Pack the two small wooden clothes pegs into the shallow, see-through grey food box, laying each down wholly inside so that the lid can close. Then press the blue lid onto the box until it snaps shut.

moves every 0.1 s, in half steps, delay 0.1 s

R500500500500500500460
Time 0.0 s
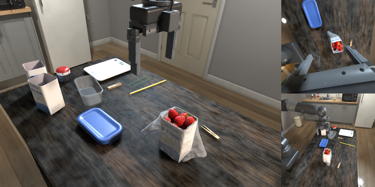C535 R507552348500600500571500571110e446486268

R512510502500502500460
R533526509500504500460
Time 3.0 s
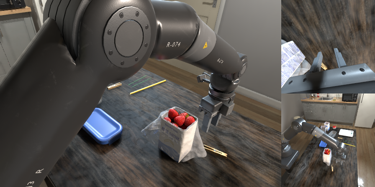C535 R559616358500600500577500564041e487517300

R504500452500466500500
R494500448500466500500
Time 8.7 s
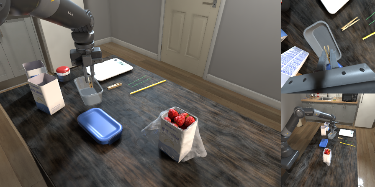C535 R449606411500600499596500528013e436511318

R500560502
R500556502
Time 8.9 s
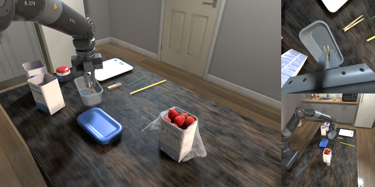C535 R449612412500600500596500528013e436513320

R500548500
R500536500
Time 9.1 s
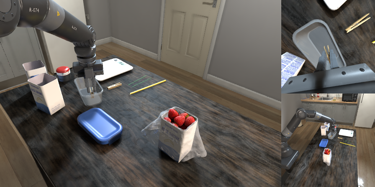C535 R449618412500600500596500528013e436515322

R500528500500500500506
R500514500
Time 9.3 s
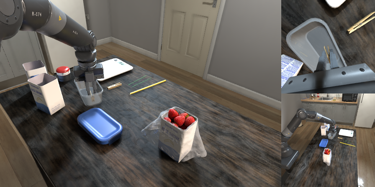C535 R449621412500600500596500528013e436516323

hold
hold
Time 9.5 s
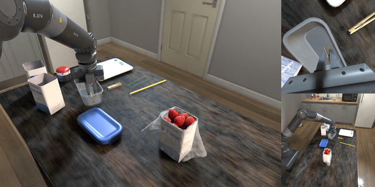C535 R449622412500600500596500528019e436516323

hold
hold
R500472500
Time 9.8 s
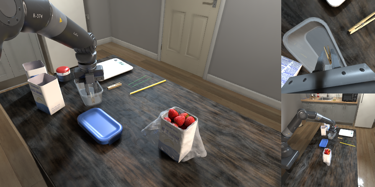C535 R449622412500600500596500528019e436516323

R502444500500502500500
R507422506502508500500
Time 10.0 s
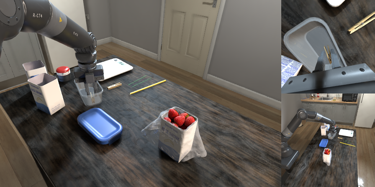C535 R449617412500600500596500528019e436514321

R512420513500518500521
R524442523500536500500
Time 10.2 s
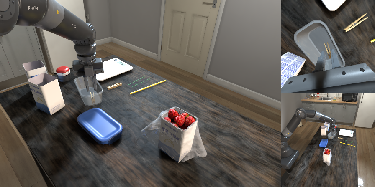C535 R450609412500600500597500524019e436512320

R534474534500550500500
R537496536500556500500
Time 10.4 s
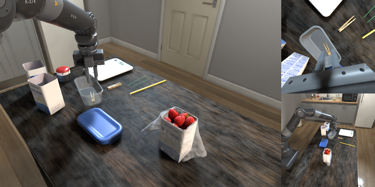C535 R453604415500600500600500508019e436515322

R537506538500558500500
R539512539500558500500
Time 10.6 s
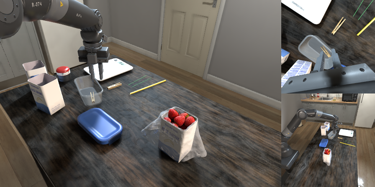C535 R457604419500600500599500486033e437519326

R539516539500558500500
R539518537500556500500
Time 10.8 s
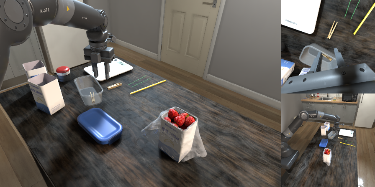C535 R461605424500600500594500465040e438524330

R539522537500556500500
R539530537500556500500
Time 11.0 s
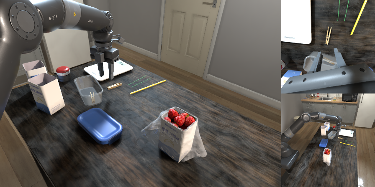C535 R466607428500600500584500446040e439530334

R534538534500552500500
R524542523500536500500
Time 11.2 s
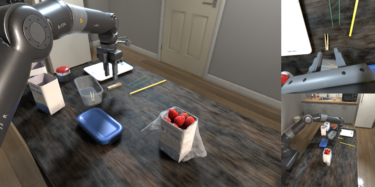C535 R470611432500600499571500429040e441537338

R512542513502518498500
R505526505502506498500
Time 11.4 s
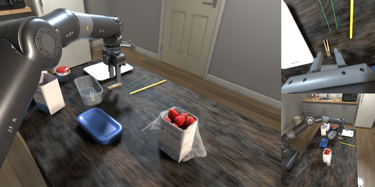C535 R472615434500600499562500422040e442540340

hold
R500498500500500500500
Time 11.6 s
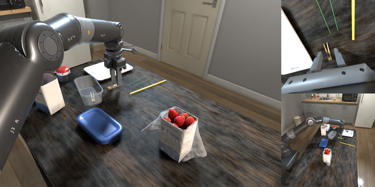C535 R472618434500600500561500421040e442541340

R500500500
hold
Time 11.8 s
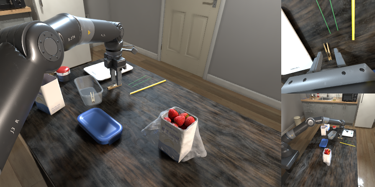C535 R472618434500600500561500421040e442541340

R500502500500500500486
R500512502
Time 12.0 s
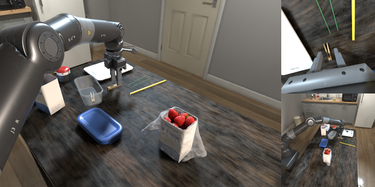C535 R472618434500600500561500421040e442541340

R500524502500500500472
R500526502
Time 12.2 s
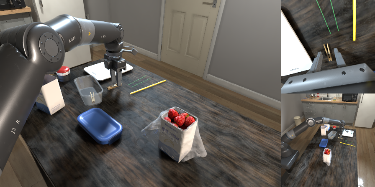C535 R472620434500600500561500421031e442542340

R500516500
R500506500
